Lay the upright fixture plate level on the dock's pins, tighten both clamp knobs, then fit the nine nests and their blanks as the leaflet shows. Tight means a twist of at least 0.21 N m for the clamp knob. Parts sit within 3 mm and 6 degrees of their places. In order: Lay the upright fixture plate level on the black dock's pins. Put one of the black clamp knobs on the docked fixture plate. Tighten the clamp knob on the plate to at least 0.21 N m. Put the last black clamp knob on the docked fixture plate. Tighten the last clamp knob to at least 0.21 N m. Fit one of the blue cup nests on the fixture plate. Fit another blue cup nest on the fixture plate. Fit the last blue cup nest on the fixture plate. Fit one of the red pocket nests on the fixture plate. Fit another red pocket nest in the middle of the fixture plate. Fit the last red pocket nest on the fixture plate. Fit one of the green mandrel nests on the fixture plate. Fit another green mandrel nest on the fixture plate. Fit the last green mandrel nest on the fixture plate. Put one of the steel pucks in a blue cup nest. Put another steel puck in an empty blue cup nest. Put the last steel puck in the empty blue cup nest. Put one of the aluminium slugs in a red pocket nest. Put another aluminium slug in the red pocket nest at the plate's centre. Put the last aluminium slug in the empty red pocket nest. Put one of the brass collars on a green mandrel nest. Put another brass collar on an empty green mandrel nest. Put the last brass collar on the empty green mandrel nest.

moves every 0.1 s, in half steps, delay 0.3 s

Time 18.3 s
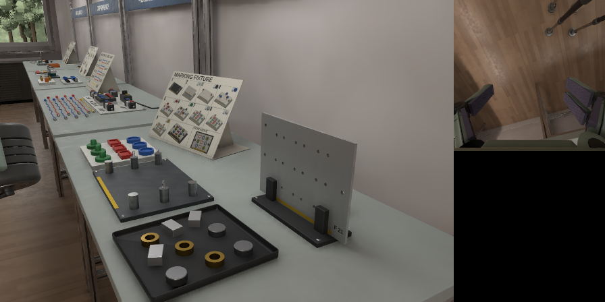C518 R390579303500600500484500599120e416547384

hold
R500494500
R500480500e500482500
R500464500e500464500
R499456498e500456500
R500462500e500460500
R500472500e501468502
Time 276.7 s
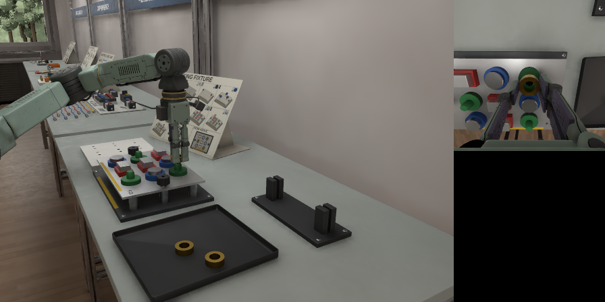C518 R466583499500600500548500412036e386540535

R500502500
R501506502
R501508502
R500510500
R502510499
R502510499
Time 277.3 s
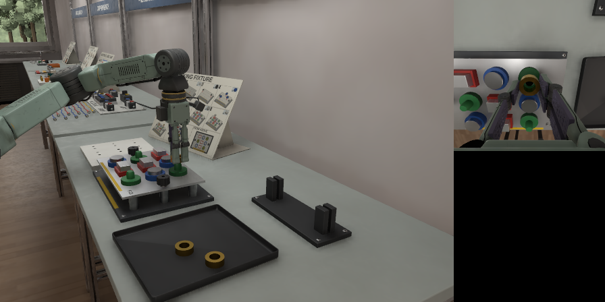C518 R466583499500600500548500412036e386540535

R500510500
R500510500
R500510500
R500508500
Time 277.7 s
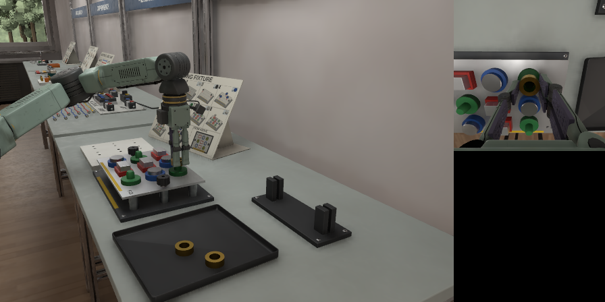C518 R466586499500600500548500412036e386541535

R500508500
R500510500
R500508500
hold
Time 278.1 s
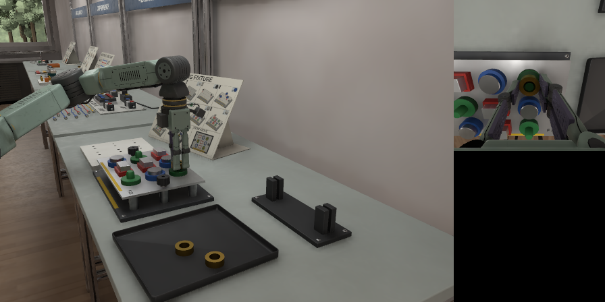C518 R466588499500600500548500412036e386542536

hold
R500502500500500500514
R500502500500500500511
hold
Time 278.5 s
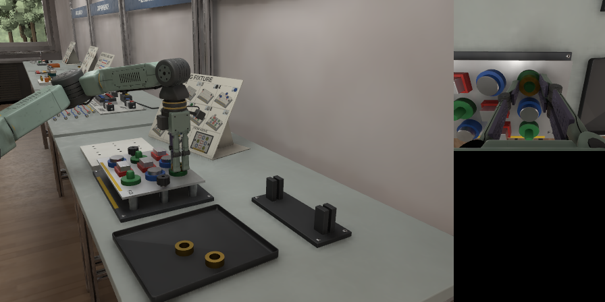C518 R466589499500600500548500412036e385543536

hold
hold
hold
R502486499
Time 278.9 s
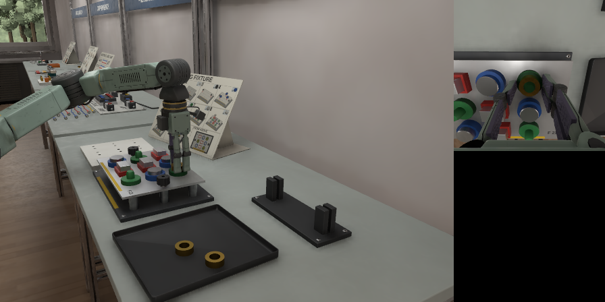C518 R466589499500600500548500412047e385543536

R501464495
R504454472
R510460434
R515476406500500500505
R517492395
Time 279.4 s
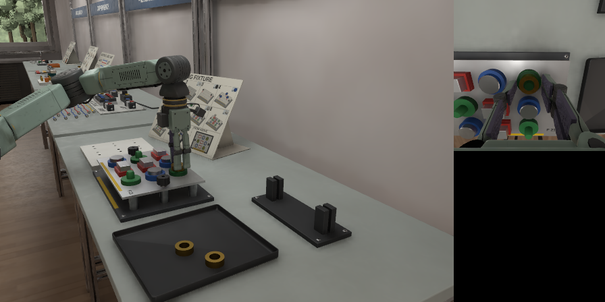C518 R467586498500600500548500412047e386541535

R517498390
R517500390
R517500390
R517500390e563496445
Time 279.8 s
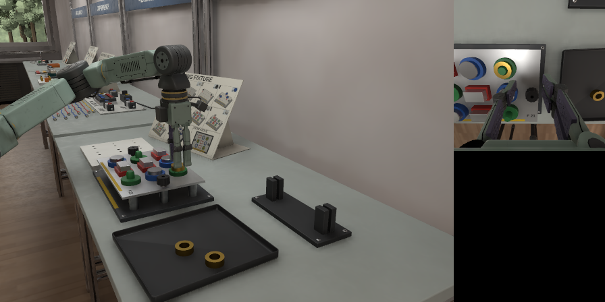C518 R469580481500600500548500412051e395536529

R518500392
R517500390
R516500393
R517502390
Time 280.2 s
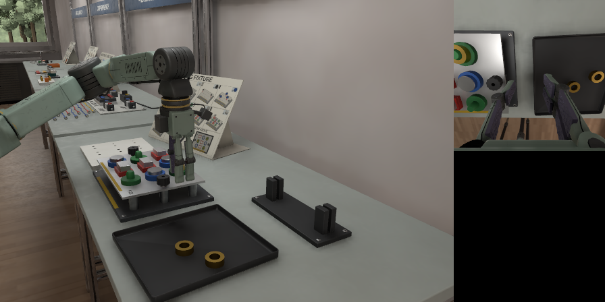C518 R473580457500600500548501412052e408534518

R517518402
R513548423
R509560451
R504552479
